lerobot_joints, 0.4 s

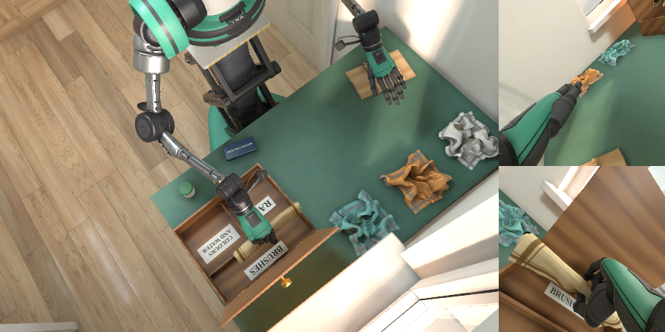R joints 30 36 -23 85 25 -52 16, 623 -308 927, 22 -8 -97, 98 6 21, 2, tips 18 35 106, 19 59 107, 6 45 62, -10 43 56, -22 41 51. L joints -10 38 5 123 34 -62 8, 440 291 933, 14 -2 -99, -98 17 -14, 30, tips 56 -104 74, 27 -143 97, 4 -154 102, -18 -145 97, -40 -123 85. Torso joints 344. Base. Camera 867 -359 2203, -34 11 -93, 58 80 -12
{"right_j1.pos": 30.1, "right_j2.pos": 35.9, "right_j3.pos": -23.3, "right_j4.pos": 84.9, "right_j5.pos": 24.8, "right_j6.pos": -52.4, "right_j7.pos": 15.7, "right_grip.pos": 2, "right_thumb_x.pos": 17.7, "right_thumb_y.pos": 34.9, "right_thumb_z.pos": 106.3, "right_index_x.pos": 18.8, "right_index_y.pos": 59.2, "right_index_z.pos": 107.2, "right_middle_x.pos": 6.5, "right_middle_y.pos": 45.2, "right_middle_z.pos": 61.7, "right_ring_x.pos": -10.2, "right_ring_y.pos": 42.8, "right_ring_z.pos": 55.9, "right_little_x.pos": -21.8, "right_little_y.pos": 41.4, "right_little_z.pos": 50.8, "left_j1.pos": -10.0, "left_j2.pos": 38.2, "left_j3.pos": 5.0, "left_j4.pos": 123.4, "left_j5.pos": 34.3, "left_j6.pos": -62.2, "left_j7.pos": 7.7, "left_grip.pos": 31, "left_thumb_x.pos": 55.6, "left_thumb_y.pos": -103.7, "left_thumb_z.pos": 74.0, "left_index_x.pos": 26.8, "left_index_y.pos": -142.9, "left_index_z.pos": 96.8, "left_middle_x.pos": 4.2, "left_middle_y.pos": -153.5, "left_middle_z.pos": 102.0, "left_ring_x.pos": -17.6, "left_ring_y.pos": -144.5, "left_ring_z.pos": 97.2, "left_little_x.pos": -39.6, "left_little_y.pos": -122.6, "left_little_z.pos": 84.9, "t1.pos": 344.1, "forward.pos": 0.0, "left.pos": 0.0, "turn_left.pos": 0.0}

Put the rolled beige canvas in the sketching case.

{"right_j1.pos": 32.3, "right_j2.pos": 35.6, "right_j3.pos": -23.5, "right_j4.pos": 73.5, "right_j5.pos": 29.5, "right_j6.pos": -42.6, "right_j7.pos": 8.7, "right_grip.pos": 0, "right_thumb_x.pos": 17.9, "right_thumb_y.pos": 40.6, "right_thumb_z.pos": 103.6, "right_index_x.pos": 19.5, "right_index_y.pos": 54.4, "right_index_z.pos": 105.0, "right_middle_x.pos": 6.5, "right_middle_y.pos": 45.0, "right_middle_z.pos": 62.3, "right_ring_x.pos": -10.3, "right_ring_y.pos": 43.0, "right_ring_z.pos": 55.5, "right_little_x.pos": -21.2, "right_little_y.pos": 41.0, "right_little_z.pos": 51.3, "left_j1.pos": -10.1, "left_j2.pos": 38.2, "left_j3.pos": 5.0, "left_j4.pos": 123.4, "left_j5.pos": 34.4, "left_j6.pos": -62.2, "left_j7.pos": 7.7, "left_grip.pos": 31, "left_thumb_x.pos": 55.6, "left_thumb_y.pos": -103.7, "left_thumb_z.pos": 73.9, "left_index_x.pos": 26.9, "left_index_y.pos": -142.9, "left_index_z.pos": 96.8, "left_middle_x.pos": 4.1, "left_middle_y.pos": -153.6, "left_middle_z.pos": 101.9, "left_ring_x.pos": -17.6, "left_ring_y.pos": -144.5, "left_ring_z.pos": 97.2, "left_little_x.pos": -40.0, "left_little_y.pos": -122.1, "left_little_z.pos": 85.6, "t1.pos": 344.2, "forward.pos": -0.1, "left.pos": 0.0, "turn_left.pos": 0.0}
